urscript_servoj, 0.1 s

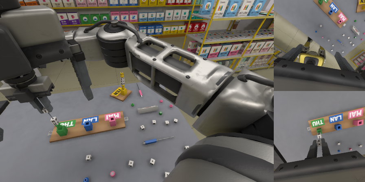R joints 97 -1 -101 54 -78 85 81, 529 27 179, 0 0 -100, -44 -90 0, 15. L joints 122 11 -80 104 -55 97 -83, 278 -22 368, 0 0 -100, 0 -100 0, 110. Torso joints 468. Base. Camera 106 -53 500, 59 -48 -65, -63 -78 0
servoj([1.6989, -0.0244, -1.7602, 0.9456, -1.3552, 1.4919, 1.4052]) # right
rq_move(220) # right
servoj([2.1320, 0.2006, -1.3994, 1.8147, -0.9641, 1.6863, -1.4411]) # left
rq_move(0) # left
set_torso([0.468])
set_base([0.000, 0.000, 0.0000])

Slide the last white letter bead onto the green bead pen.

servoj([1.6762, -0.0251, -1.7715, 0.9468, -1.3669, 1.4699, 1.4077]) # right
rq_move(255) # right
